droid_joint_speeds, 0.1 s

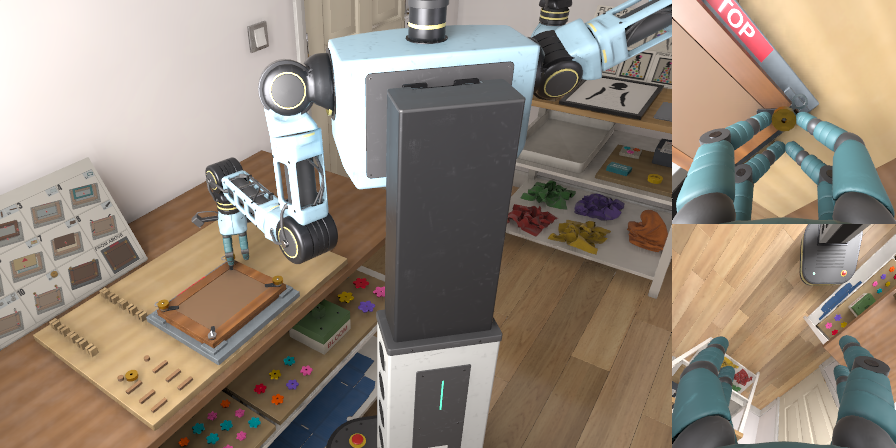R joints 20 115 -13 126 -66 83 118, 341 -370 424, 0 0 -100, 0 100 0, 112, tips 19 -66 131, 19 66 131, -19 66 131, -19 -66 131. L joints -16 -6 31 113 3 -97 152, 283 381 75, 0 0 -100, 100 5 0, 23, tips 19 19 131, 19 -20 131, -19 -5 131, -19 9 131. Torso joints 831. Base. Camera -881 272 904, 83 -10 -55, -14 -99 -4

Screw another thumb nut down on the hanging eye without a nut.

[0.01, 0.00, 0.00, 0.01, 0.00, 0.00, 0.00, 0.00, 0.000, 0.000, 0.000, 0.000, 0.000, 0.000, 0.000, 0.000, 0.000, 0.000, 0.000, 0.000, -0.07, 0.08, -0.05, 0.01, 0.10, 0.01, -0.23, 0.80, 0.000, 0.000, 0.000, 0.000, 0.000, 0.000, 0.000, 0.000, 0.000, 0.000, -0.015, 0.002, 0.000, 0.000, 0.000, 0.00]
